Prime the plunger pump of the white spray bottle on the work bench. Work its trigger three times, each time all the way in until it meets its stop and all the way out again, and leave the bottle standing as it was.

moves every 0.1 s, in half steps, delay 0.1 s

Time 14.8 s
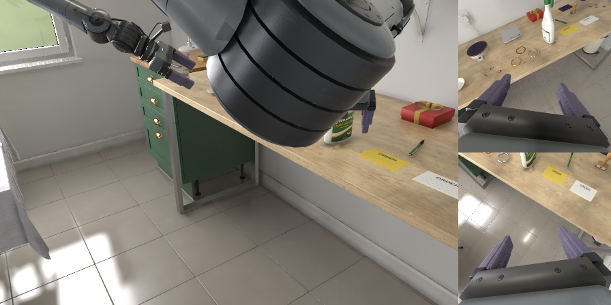C526 R550570419517583552597495476094e510512313 L470570530578558521501533405094e348493522

hold
B500501497
B499504490
B497509481
B495513471
B495517461
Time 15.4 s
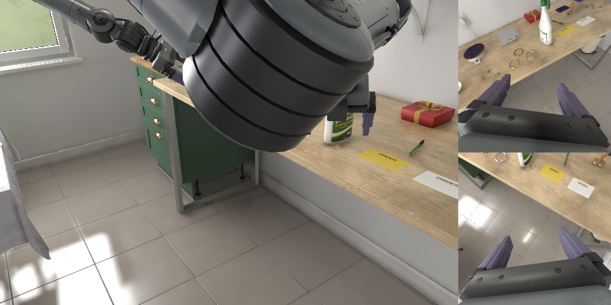C526 R549570416519583552596495473094e506512311 L472570530579558519498532405094e350493526

B494521452
B493524445
B492527438
B492530432
B492532428
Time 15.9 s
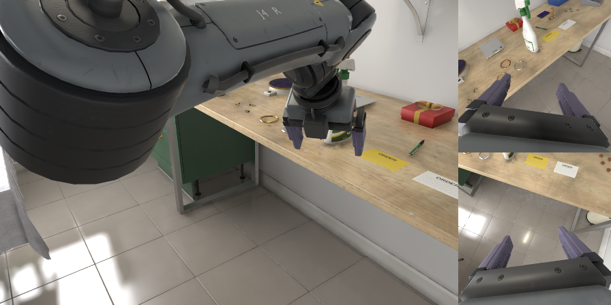C526 R541570398528583547589495455094e479512303 L487570524581558503480533407094e366493543

B491533425
B491534422
B491535421
B491535421
B491534422
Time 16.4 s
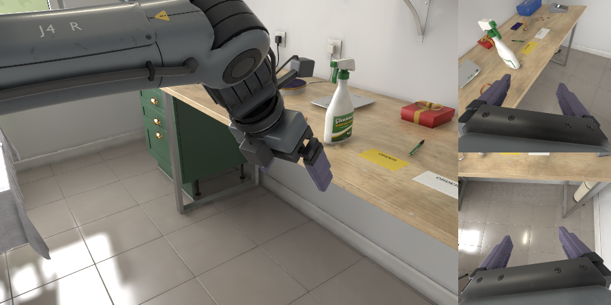C526 R522570375541583537573495431094e436512302 L508570511579558480454533417094e398493564

B491533425
B491531429
B492529435
B493526440
B494523447
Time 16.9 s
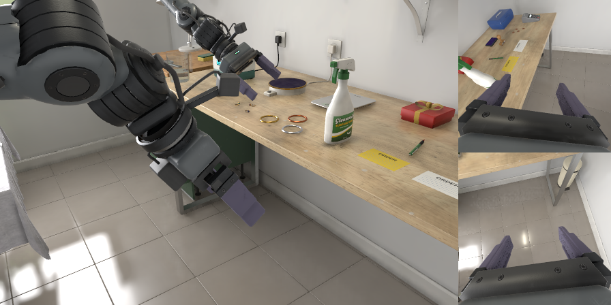C526 R497570357550583523549495413094e396512312 L524570492569558457432533435094e432493575

B494520455
B495516464
B496512473
B498507482
B499503492
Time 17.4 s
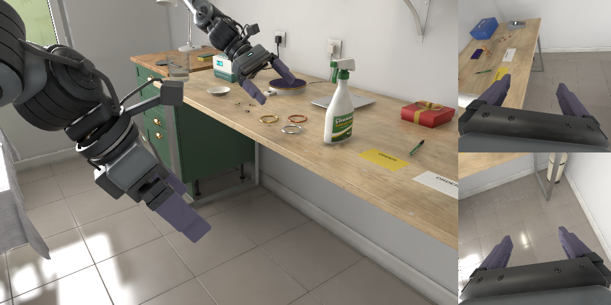C526 R483570352553583515536495407094e375512323 L530570481562558447423533445094e453493576

hold
hold
hold
hold
R500502500
R500506500e500506500 L500498500e501500503
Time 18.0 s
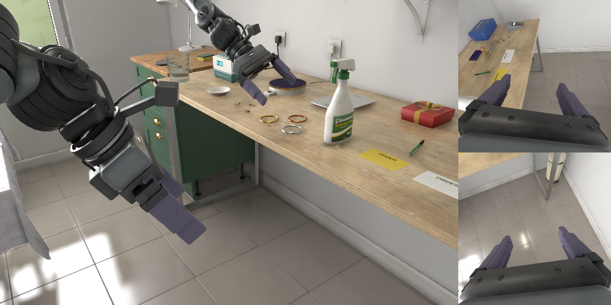C526 R483570351553583515535495406094e373512324 L530570480562558447422533446094e455493576

R500514500e500516500 Le502502504
R500522500e500524500 Le505504507
R500528500e500530500 Le505504507
R500534500e500534500 Le507504508
R500536500e500536500 Le507506508
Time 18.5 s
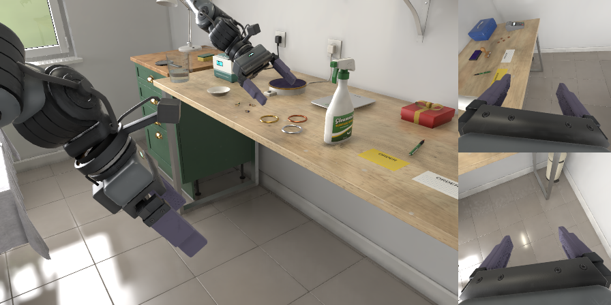C526 R483575351553583515535495406094e373517324 L530570480561558447422533446094e456494578

R500536500e501536498 Le507506508
R500534500e501536498 Le506504506
R500532500e500532500 Le506504506
R500526500e500526500 L500500500e504504505
R500520500e500520500 Le503504502
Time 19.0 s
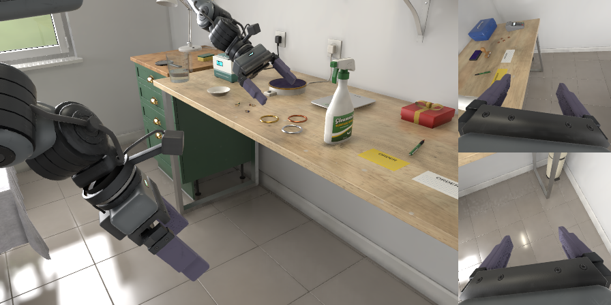C526 R483585351553583515535495406094e373526324 L530569480562558447423533446094e457495580

R500512500e500512500
hold
hold
L503502523497500501500
L505502549495500501500
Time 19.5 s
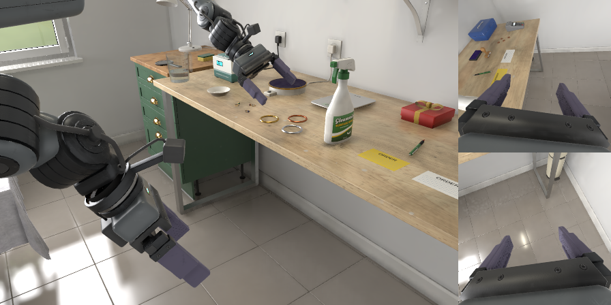C526 R483587351553583515535495406094e373529324 L530569480561558447422532446094e458496580

L509498574491500500500
L512498588488500500500
L517498595487502502500
L522498595487502502500
L527498594488500500500
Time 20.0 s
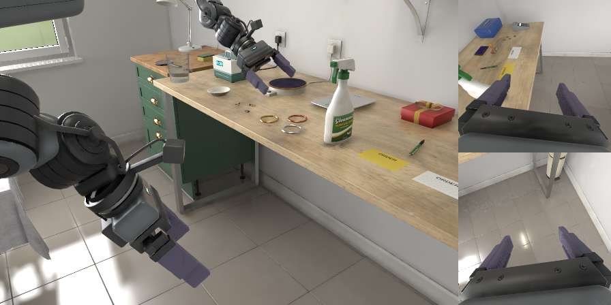C526 R483587351553583515535495406094e373529324 L533569503560554441422526443094e459476581

L531500591488500500500
L539500589488500500500
L545500586490500501500
L553498581489500503500
L558498577487500502500
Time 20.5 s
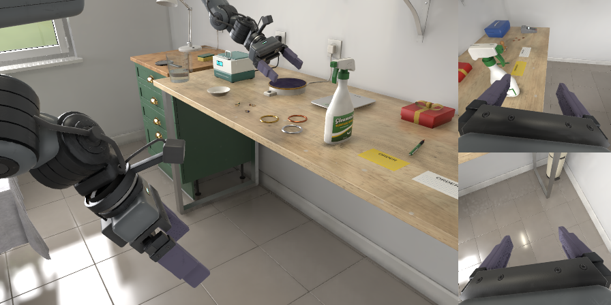C526 R483587351553583515535495406094e373529324 L542569525560548436421520442094e459472581

L565500572488498500500
L569500565488498500500
L571498554490500501500
L566498542493500501500
R500500500 L552498530493498501500
